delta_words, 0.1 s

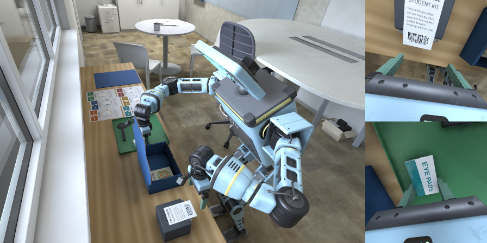R -180 882 1007, 0 100 0, -41 0 91, 54. L 94 784 577, 0 100 0, -36 0 93, 110. Base. Camera 899, 3 59 81, 100 -5 0

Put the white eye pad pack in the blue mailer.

R up 5 tipaway 0 close 6 B500500500
